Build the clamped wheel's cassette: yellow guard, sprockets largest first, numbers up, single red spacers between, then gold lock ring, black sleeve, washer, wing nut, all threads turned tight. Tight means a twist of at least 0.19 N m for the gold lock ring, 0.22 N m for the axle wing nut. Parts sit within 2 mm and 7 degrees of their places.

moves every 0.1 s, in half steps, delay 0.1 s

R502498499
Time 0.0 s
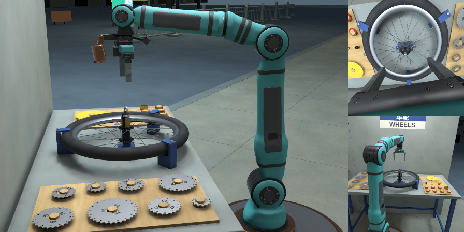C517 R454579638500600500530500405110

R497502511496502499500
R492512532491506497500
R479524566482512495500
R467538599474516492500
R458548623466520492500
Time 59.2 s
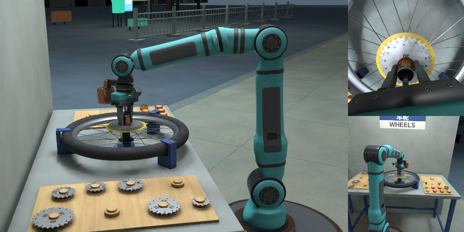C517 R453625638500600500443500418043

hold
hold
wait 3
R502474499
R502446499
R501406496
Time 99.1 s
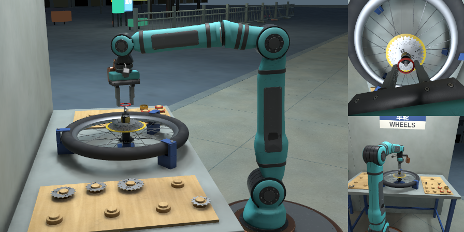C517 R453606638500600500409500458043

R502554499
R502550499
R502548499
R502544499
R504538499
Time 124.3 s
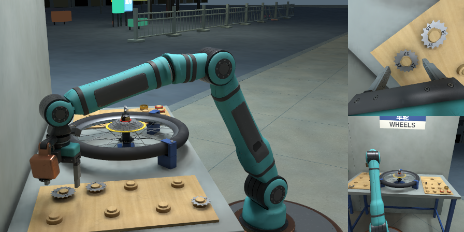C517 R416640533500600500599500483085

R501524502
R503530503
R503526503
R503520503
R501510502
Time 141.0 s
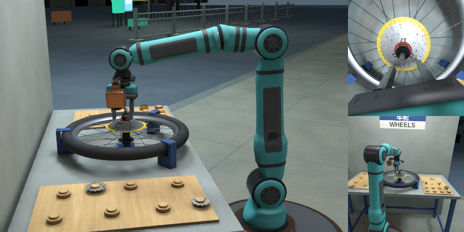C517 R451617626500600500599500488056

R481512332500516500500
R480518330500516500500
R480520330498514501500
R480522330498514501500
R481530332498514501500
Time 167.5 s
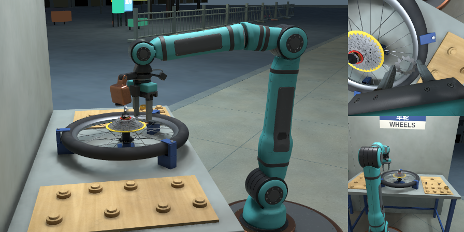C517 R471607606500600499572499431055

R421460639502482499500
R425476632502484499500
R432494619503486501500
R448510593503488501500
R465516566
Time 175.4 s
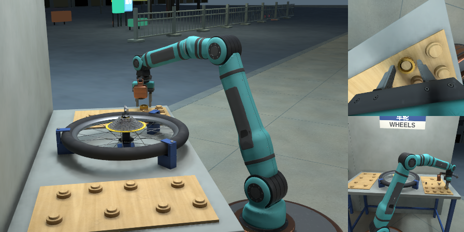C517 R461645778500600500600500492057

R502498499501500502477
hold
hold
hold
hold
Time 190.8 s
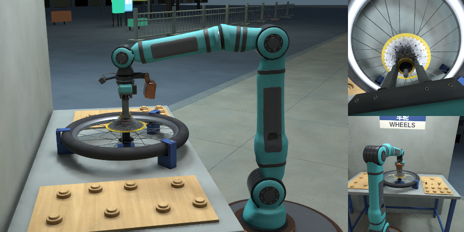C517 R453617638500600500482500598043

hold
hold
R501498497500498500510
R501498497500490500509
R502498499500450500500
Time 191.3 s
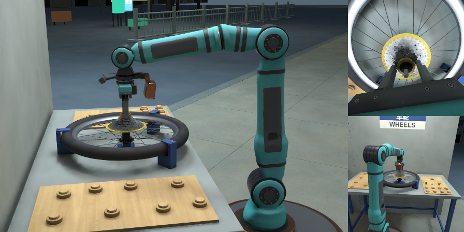C517 R453617638500600500483500599053

R502496499500408500500
R503496501500374500500
R502496499500358500500
R502498499500352500500
R502498499501350502500
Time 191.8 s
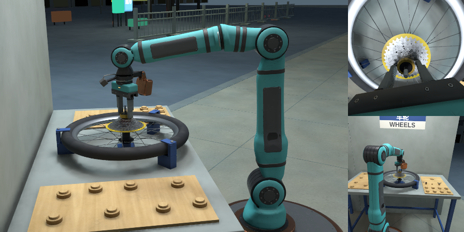C517 R453616638500600500425501566052

R502498499501350502500
R504498499501352502500
R504498499500352500500
R504498499500350500500
R502498499500350500500
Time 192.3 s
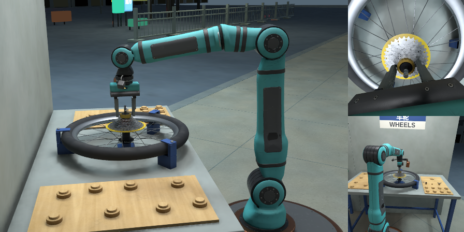C517 R453617638500600500405500470052

R502498499500350500500
R502496499500350500500
R502496499500350500500
R502496499498350501500
R502498499498352501500
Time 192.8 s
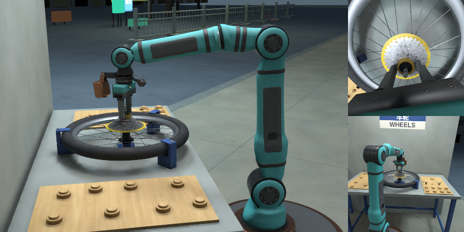C517 R453616638500600500477501403052

R503498501498352501500
R503498501500350500500
R503498501500350500500
R502498499500350500500
R502498499500350500500
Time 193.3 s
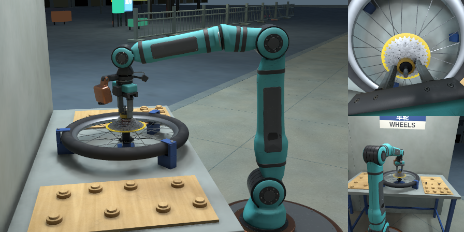C517 R453616638500600500572500430052

R502498499500350500500
R502498499500350500500
R502498499499352498500
R502498499499352498500
R502498499499352498500
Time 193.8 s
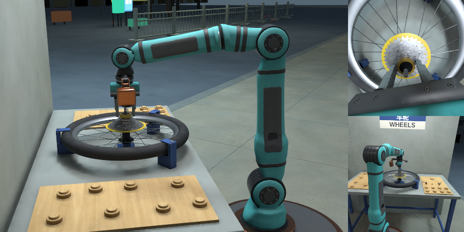C517 R453617638500600500597500525052

R502496499500350500500
R502496499500358500500
R502496499500396500500
R502498499500440500482
R502498499500478500500
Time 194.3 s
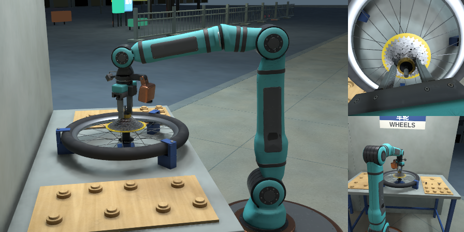C517 R453616638500600500539500592049

R502498499500504500500
R502498499500548500500
R502498499500592500500
R502498499500626500500
R502498499500642500500
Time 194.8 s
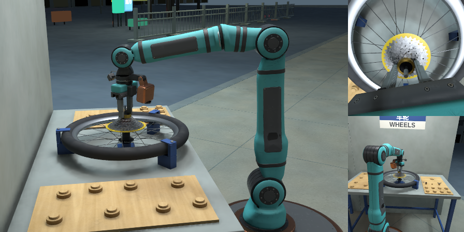C517 R453616638500600500559500580043

R502498499500646500500
R502498499500648500500
R502498499500650500500
R502498499500650500500
R502498499500650500500
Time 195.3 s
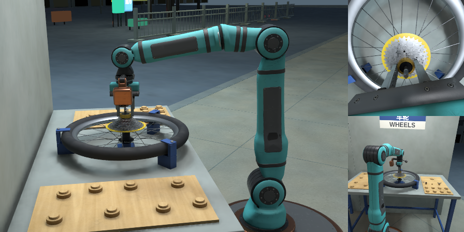C517 R453616638500600500600500493043

R502498499500650500500
R502498499500650500500
R502498499500650500500
R502498499500650500500
R502498499500650500500
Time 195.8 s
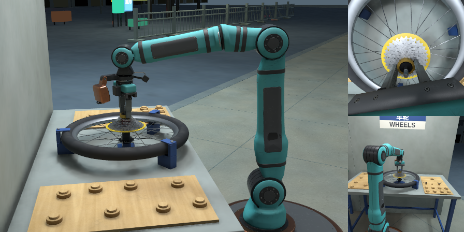C517 R453616638500600500545500411043

R502498499500650500500
R502498499500650500500
R502498499500650500500
R502498499500650500500
R502498499500650500500
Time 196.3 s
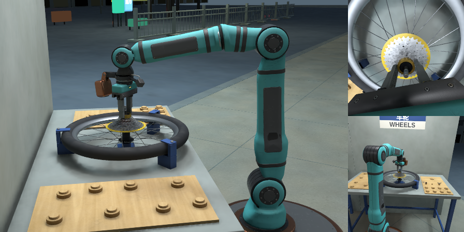C517 R453617638500600500447500415043

R502498499500650500500
R502498499500650500500
R502498499500648500500
R502498499500648500500
R502498499500650500500
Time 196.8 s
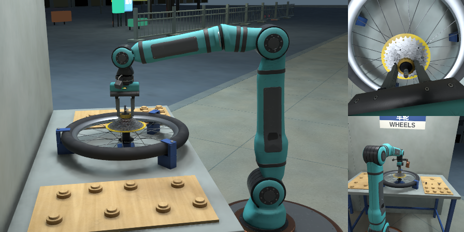C517 R453617638500600500400500502043

R502498499500650500500
R502498499500650500500
R502498499500650500500
R502498499500642500500
R502498499500604500500
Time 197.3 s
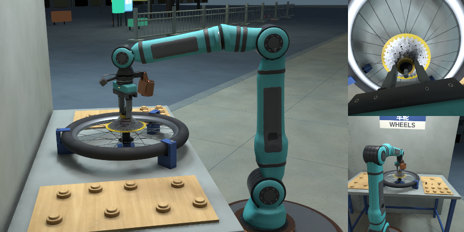C517 R453617638500600500450500587043

R502498499500560500500
hold
hold
hold
hold
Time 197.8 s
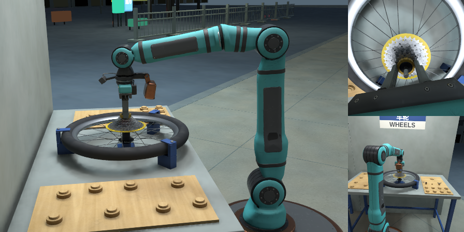C517 R453617638500600500484500599043

R502498499500498500510
R502498499500488500509
R502498499500450500500
R504498499500408500500
R504498499500374500500
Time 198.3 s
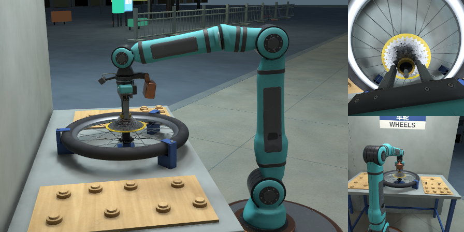C517 R453617638500600500471500596052

R502498499500358500500
R502498499500354500500
R502498499500352500500
R502496499500352500500
R502496499500350500500
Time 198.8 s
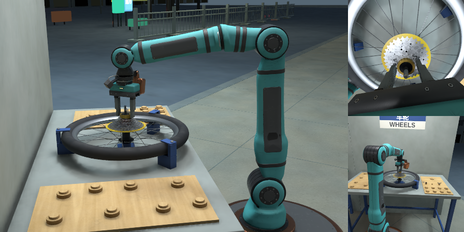C517 R453617638500600500405500530052

R502496499500350500500
R502498499501350502500
R502498499501350502500
R504498499498350501500
R504498499500350500500
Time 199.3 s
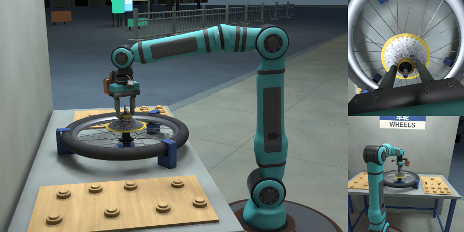C517 R453617638500600500425500434052

R502498499500352500500
R502498499500352500500
R502498499500350500500
R502498499498350501500
R503498501498350501500
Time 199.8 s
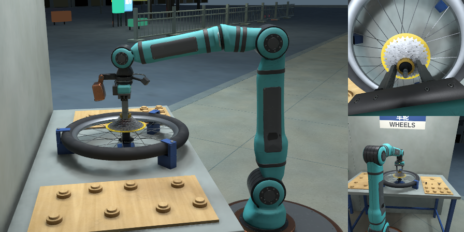C517 R453617638500600501518500402052

R503496501498352501500
R502496499500350500500
R502498499500350500500
R502498499500350500500
R502498499500352500500
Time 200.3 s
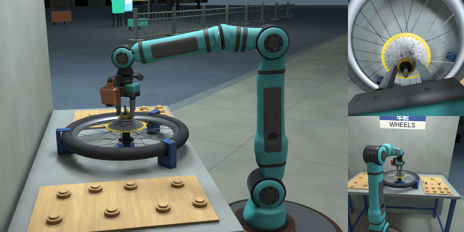C517 R453617638500600500594500465052

R502498499500352500500
R502498499500350500500
R502498499500350500500
R502498499500350500500
R502498499502358499500
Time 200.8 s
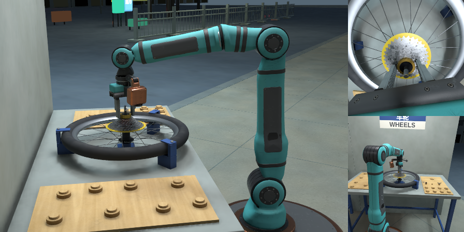C517 R453617638500600500579501562052

R502496499502396499500
R502496499502442499482
hold
R502498499500504500500
R502498499500548500500
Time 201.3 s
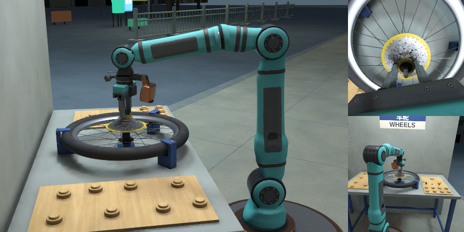C517 R453617638500600500534500594043

R502498499500592500500
R502498499500626500500
R502498499500642500500
R502498499500648500500
R502498499500650500500
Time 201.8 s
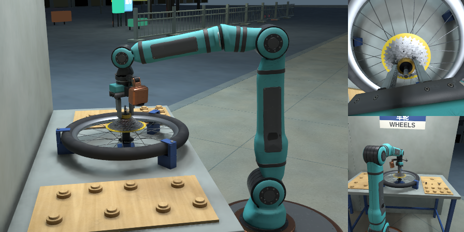C517 R453617638500600500586500551043

R502498499500650500500
R502498499500650500500
R502498499501648502500
R502498499501650502500
R502498499501650502500
